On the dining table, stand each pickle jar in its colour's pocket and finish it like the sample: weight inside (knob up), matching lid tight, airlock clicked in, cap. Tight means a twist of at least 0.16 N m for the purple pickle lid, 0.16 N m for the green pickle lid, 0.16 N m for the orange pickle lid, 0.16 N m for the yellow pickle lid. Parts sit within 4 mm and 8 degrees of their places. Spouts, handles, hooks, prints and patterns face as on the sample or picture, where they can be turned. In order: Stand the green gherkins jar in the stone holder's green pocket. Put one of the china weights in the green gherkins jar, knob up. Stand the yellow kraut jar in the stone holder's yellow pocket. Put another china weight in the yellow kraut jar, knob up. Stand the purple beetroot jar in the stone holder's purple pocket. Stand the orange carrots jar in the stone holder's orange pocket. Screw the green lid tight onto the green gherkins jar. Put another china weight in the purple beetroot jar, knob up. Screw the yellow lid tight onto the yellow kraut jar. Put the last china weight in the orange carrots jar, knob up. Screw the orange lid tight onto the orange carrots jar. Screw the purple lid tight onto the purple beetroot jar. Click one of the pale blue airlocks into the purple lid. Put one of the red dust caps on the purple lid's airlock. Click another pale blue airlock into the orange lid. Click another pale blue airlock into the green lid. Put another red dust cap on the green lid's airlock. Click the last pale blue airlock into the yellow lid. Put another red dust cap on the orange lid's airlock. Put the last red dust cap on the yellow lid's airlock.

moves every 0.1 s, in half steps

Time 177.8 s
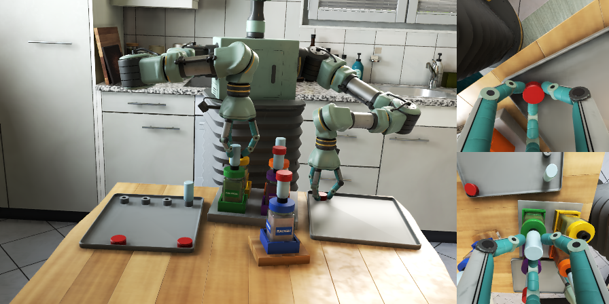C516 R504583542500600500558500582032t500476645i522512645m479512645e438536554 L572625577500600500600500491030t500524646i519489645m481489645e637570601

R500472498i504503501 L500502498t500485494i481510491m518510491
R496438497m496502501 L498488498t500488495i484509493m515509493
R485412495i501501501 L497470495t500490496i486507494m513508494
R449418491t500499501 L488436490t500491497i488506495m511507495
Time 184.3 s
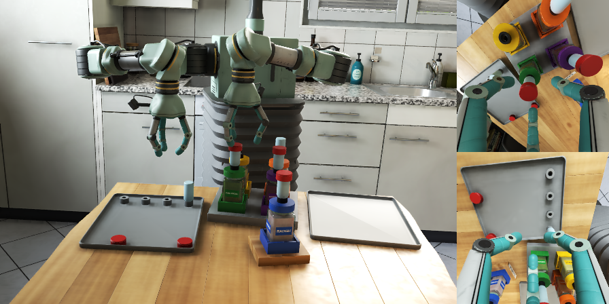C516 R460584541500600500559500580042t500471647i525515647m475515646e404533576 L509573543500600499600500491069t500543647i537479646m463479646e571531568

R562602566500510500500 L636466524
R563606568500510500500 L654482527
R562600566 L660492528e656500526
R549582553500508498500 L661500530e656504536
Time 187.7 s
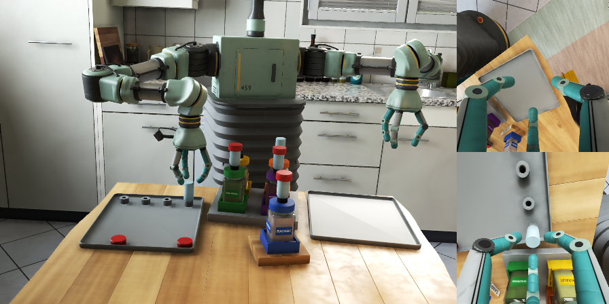C516 R473609556500600500565500576042t500471647i525515647m475515646e407549575 L621578566500600500600500491069t500543647i537479646m463479646e658533621

R501546496
R500530498
L501502496
hold
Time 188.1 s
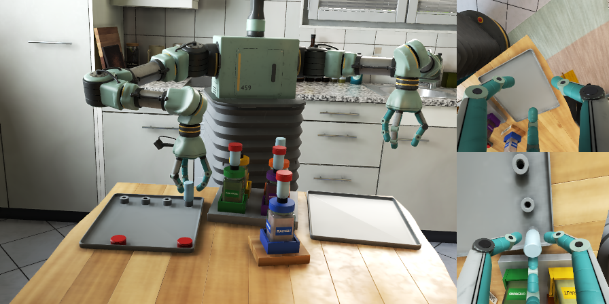C516 R473614556500600500565500576042t500471647i525515647m475515646e407552575 L621578566500600500600500491069t500543647i537479646m463479646e658533621

hold
hold
R499504496t500505500i496498500m503498501
Rt500506500m508495501
Rt500506500i496497500m504497500
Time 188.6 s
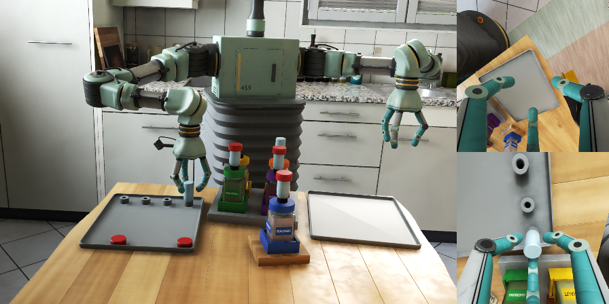C516 R473614556500600500565500576036t500474647i523513647m477513647e407552575 L621578566500600500600500491069t500543647i537479646m463479646e658533621

Rt500505500i496497500m505497500
Ri496497500
Rt500506498i492496497m509495497
R500502498t500501500i498499500m502499500
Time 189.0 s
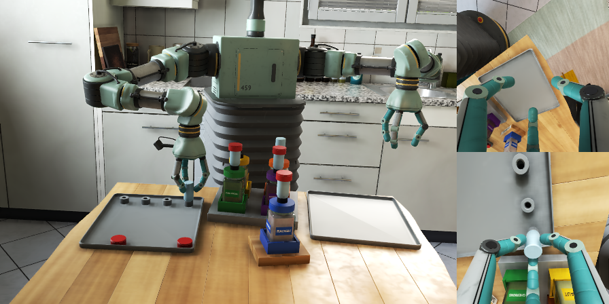C516 R473614556500600500565500576027t500479647i519511647m481511647e407552575 L621578566500600500600500491069t500543647i537479646m463479646e658533621

R502490498i499500500
R506474499
R520446503
R535422510m501499499
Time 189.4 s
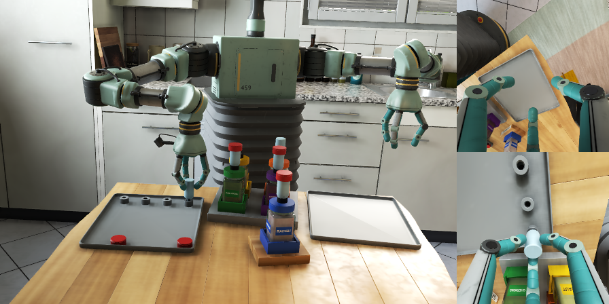C516 R473612556500600500565500576026t500479647i519511647m482511647e407551575 L621578566500600500600500491069t500543647i537479646m463479646e658533621

R556402518t500501499i498499500 L501502496
R573392525
R582388529
R588388532t500502500
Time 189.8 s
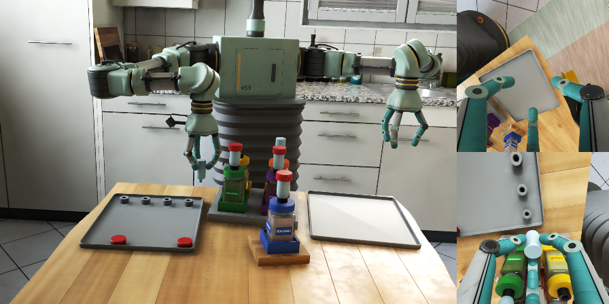C516 R481598559500600499565500576026t500479647i518510647m482510647e414544568 L621578566500600500600500491069t500543647i537479646m463479646e658533621

R590388532i498499499m502499499
R592392532
R597408535
R599430536i498499499
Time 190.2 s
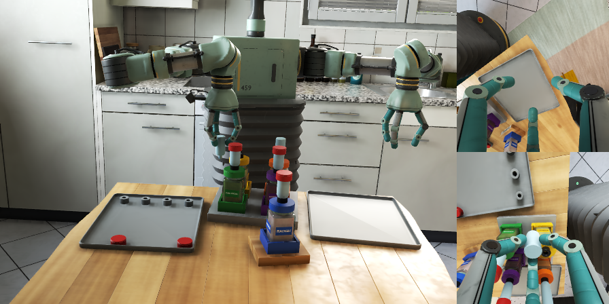C516 R494582564500600499565500576025t500480647i518510647m482510647e428536559 L621578566500600500600500491069t500543647i537479646m463479646e658533621

R588456532
R569476524t500502499i497499499
R544490516m503499499
hold
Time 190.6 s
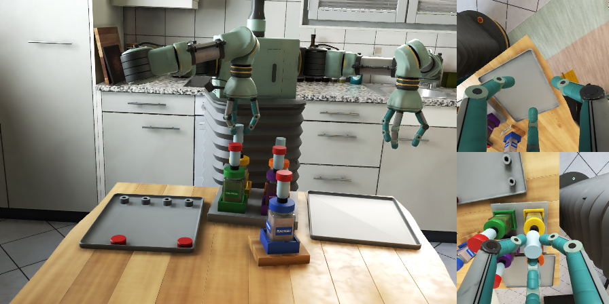C516 R507574569500600500565501576025t500480647i518510647m482510647e441533553 L622578566500600500600500491069t500543647i537479646m463479646e658533621

hold
hold
Rt500501499
hold
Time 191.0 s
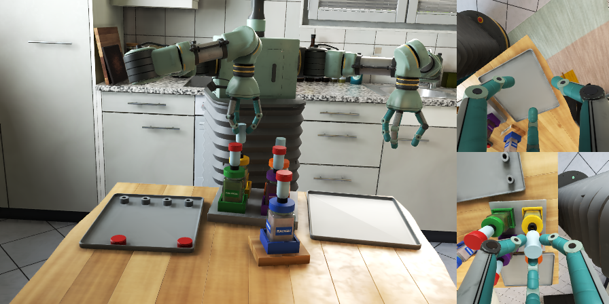C516 R508574570500600500565500576025t500480647i518510647m482511647e442533553 L622578566500600500600500491069t500543647i537479646m463479646e658533621

R499504496t500503499i496497498m504497498
R499510494t500509497i489494495m511494495
R497518493t500515494i481489490m518489490
R497530493t500518491i477487486m523487486
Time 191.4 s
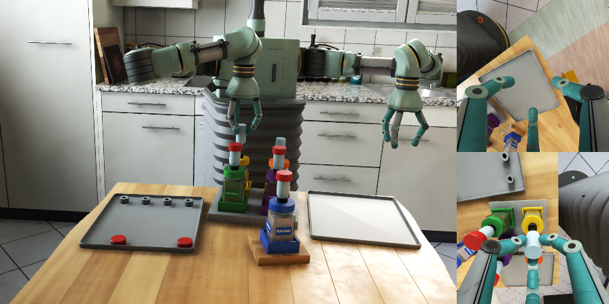C516 R508575570500600500565500576022t500481646i517510646m483510646e442533553 L622578566500600500600500491069t500543647i537479646m463479646e658533621

R497540493t500516492i479488488m521488488
R497546495t500515493i481489489m519489489
R498548498t500513494i483490490m518490490
R498548498i483490491m517490491
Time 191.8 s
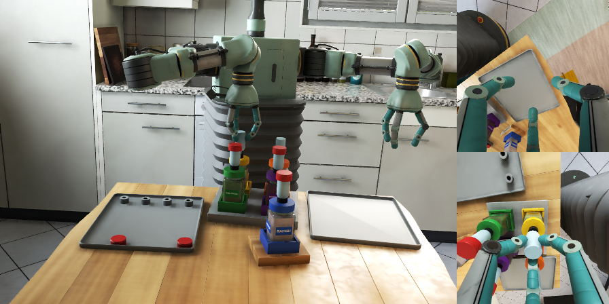C516 R508580569500600500565500576022t500482646i516510646m483510646e441537553 L622578566500600500600500491069t500543647i537479646m463479646e658533621

R500548498t500512494i484491491m517491491
R501542496m516491491
R499546496
R499544496t500517492i479488488m521488488
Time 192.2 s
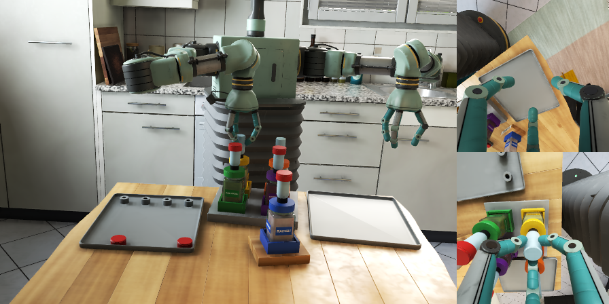C516 R508583570501600499565500576021t500482645i516509645m483510645e441539554 L622578566500600499600500491069t500543647i537479646m463479646e658533621

R499540496t500524488i471484481m529484481
R499534496t500528484i466481475m534481475
R499526496t500530482i464480472m536480472
R499512496
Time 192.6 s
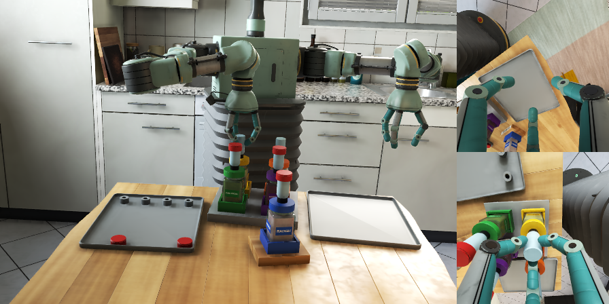C516 R508583569501600499565501576020t500482645i516509644m484509644e441540554 L622578566500600499600500491069t500543647i537479646m463479646e658533620

R499498496t500530481i464479471m536479471
R501492496
R501486496
hold
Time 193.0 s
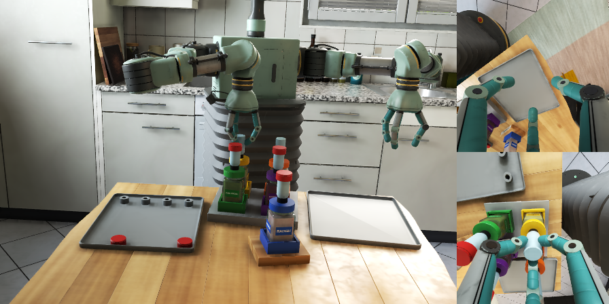C516 R508583569500600500565500576020t500482645i516509644m484510645e441539553 L622578566500600500600500491069t500543647i537479646m463479646e658533621

hold
Rt500529483i465480472m536479472
hold
Rt500528483i465480473m535480472
